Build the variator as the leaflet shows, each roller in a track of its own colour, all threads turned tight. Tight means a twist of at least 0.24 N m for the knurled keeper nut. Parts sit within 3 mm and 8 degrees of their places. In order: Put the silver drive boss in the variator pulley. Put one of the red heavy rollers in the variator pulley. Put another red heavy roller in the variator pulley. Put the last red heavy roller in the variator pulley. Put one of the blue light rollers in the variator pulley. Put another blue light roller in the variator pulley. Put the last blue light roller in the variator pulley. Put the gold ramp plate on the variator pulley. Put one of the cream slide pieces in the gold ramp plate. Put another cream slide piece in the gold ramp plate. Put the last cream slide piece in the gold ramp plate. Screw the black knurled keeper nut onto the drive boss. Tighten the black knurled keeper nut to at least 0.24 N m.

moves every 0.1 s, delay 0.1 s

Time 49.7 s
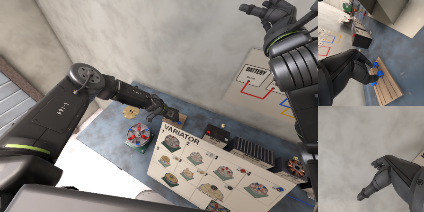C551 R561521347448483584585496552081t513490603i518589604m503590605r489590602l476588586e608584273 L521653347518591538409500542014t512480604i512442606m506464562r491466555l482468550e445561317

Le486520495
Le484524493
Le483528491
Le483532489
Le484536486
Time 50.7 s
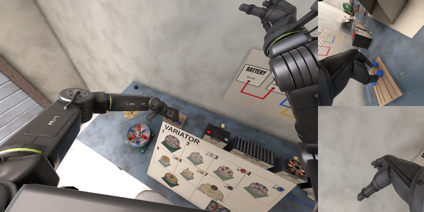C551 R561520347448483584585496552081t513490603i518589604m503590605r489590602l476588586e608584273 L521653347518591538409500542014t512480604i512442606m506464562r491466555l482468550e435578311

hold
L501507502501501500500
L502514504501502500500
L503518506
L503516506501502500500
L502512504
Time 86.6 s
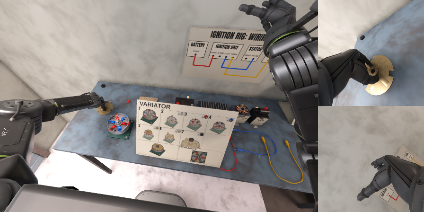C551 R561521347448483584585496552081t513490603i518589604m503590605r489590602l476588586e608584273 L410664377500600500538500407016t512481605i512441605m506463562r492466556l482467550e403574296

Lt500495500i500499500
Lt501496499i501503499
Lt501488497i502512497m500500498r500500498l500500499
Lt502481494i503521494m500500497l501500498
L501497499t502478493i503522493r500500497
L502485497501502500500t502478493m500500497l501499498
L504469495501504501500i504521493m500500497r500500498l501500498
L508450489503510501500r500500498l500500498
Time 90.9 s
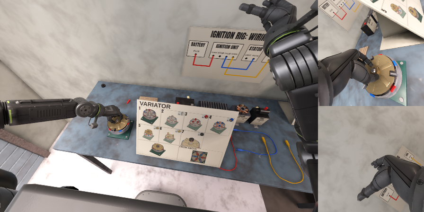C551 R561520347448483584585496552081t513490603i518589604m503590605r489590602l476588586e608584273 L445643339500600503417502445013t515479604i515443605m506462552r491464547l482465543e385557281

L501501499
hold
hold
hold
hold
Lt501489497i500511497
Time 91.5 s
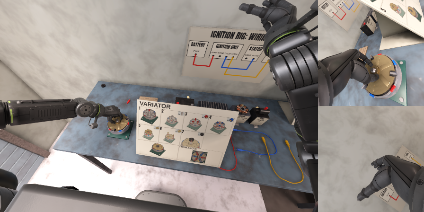C551 R561520347448483584585496552081t513490603i518589604m503590605r489590602l476588586e608584273 L445644339500600503416502445014t515479604i515443605m506462552r491464547l482465543e385557281

Lt499500500i500501500
Lt500501500i500499500
Lt500501500i501498500
Lt500501500i500498500
L500497498t500502500i500497500
L500486498t499506500i499495500m500501504r500500501l500501503
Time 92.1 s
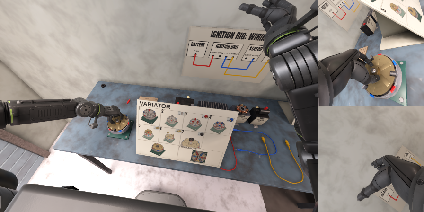C551 R561520347448483584585496552081t513490603i518589604m503590605r489590602l476588586e608584273 L445644339500600503416502445018t514482605i514440605m506462552r491464547l482465543e385557281

L500472499t499505500i499496500m500502506r500502505
L501453499t499503500m500501507r500501504l500501505
L500441499i499499500m500500505
L501439498t499500500m500500504r500500502e489484483
L500447498e492486486
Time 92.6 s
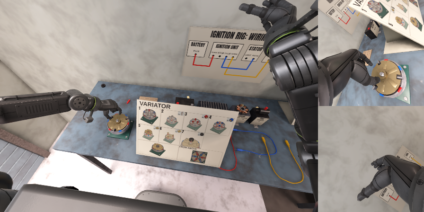C551 R561520347448483584585496552081t513490603i518589604m503590605r489590602l476588586e608584273 L445627339500600503416502445024t513486605i513436605m506464560r491465552l481466548e381552275

L501465498r500500502l501500501
L501481499
Lr500500502
Lm500500501l500500501
hold
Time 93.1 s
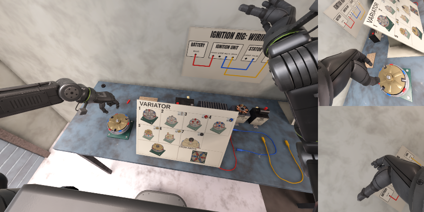C551 R561521347448483584585496552081t513490603i518589604m503590605r489590602l476588586e608584273 L445619339500600503416502445024t513486605i513436605m506464562r491466555l482466549e380550273

hold
Lr500501501 B503499496
Ll501501500 B511496484
B522491467
B533485451
B541481440
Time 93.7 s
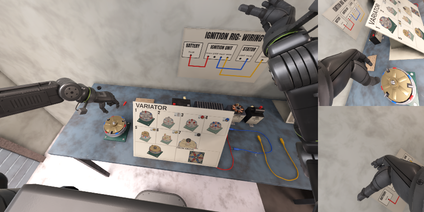C551 R561520347448483583585496552081t513490603i518589604m503590605r489590602l476588586e610584275 L446619340501600503416502445024t513487605i513436605m506464563r491467556l482467550e382550275

B546480434
B546480433
B543481437
B537483446
B527488459
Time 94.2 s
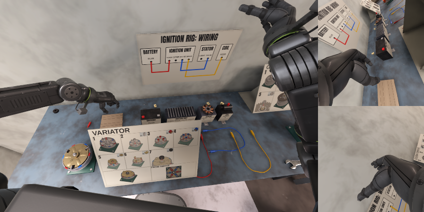C551 R561521346448483584585497552081t513490603i518589604m503590605r489590602l476588586e610584271 L445619339500600502416501445024t513486605i513436605m506464563r491467556l482467550e382550275

B516493476
hold
hold
hold
hold
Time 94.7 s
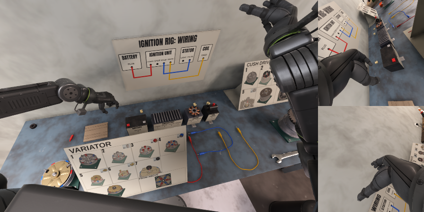C551 R560520346448483583585496552081t513490603i518589604m503590605r489590602l476588586e608584272 L445619338500600503416501445024t513486605i513436605m506464563r491467556l482467550e379550271

hold
hold
hold
hold
hold
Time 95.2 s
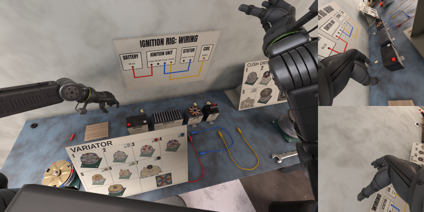C551 R561521347448483584585496552081t513490603i518589604m503590605r489590602l476588586e608584273 L445619339500600503416501445024t513486605i513436605m506464563r491467556l482467550e380550272

hold
hold
hold
L507491505501492500500t500498500i500501500
L513481511501484499500t500493499i500506499m500500499r500500499
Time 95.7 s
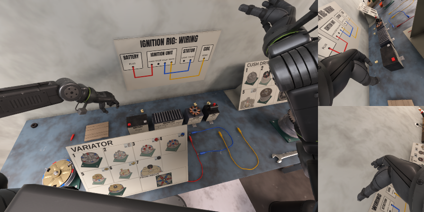C551 R561521347448483584585496552081t513490603i518589604m503590605r489590602l476588586e608584273 L445619339500600503416502445024t513486605i513436605m506464563r491467556l482467550e380550273

L521471520501473499500t500497500i500502500m499500500r500499500
L527467526501466499500t500495499i500505499
L532468531502460498500t501488498i502512498m500500498r500499498l500499499
L534474534502457498500t500497500i500503500m500499500r501500500l500500501
L535487535502456497500t499503501i499497501r500501500l500500501
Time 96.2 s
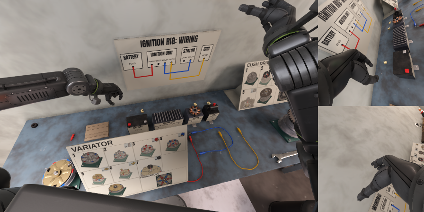C551 R561521347448483584585496552081t513490603i518589604m503590605r489590602l476588586e608584273 L453609349500600503444502417009t513476603i514445604m505464561r491466555l482467549e386546283

L534503535501456498500t499507501e543499552
L533527532500458498500m500500501e550509553
Re500501500 L530548530500461499500e556521551
L526565525499466499500e556532544
L522575521499472500500e554541535
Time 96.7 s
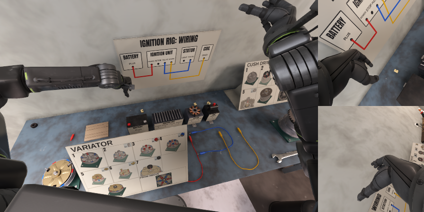C551 R561520347448483584585496552081t513490603i518589604m503590605r489590602l476588586e608584273 L466615362500600502497502400018t512482604i512440605m505463563r491467555l482467550e404550302

L518579516499477500500e552545527
L515578513499480500500e550546520
L512571509499484500500
L509561507500487500500
L506546503500492500500
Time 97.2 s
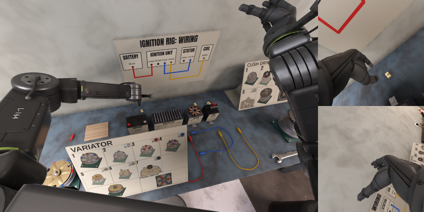C551 R561521347448483584585496552081t513490603i518589604m503590605r489590602l476588586e608584273 L472644369500600500527500404018t512482604i512440605m505463563r491467555l482467550e422567310

L503531501
L500517499500498500500
L499508499
hold
hold
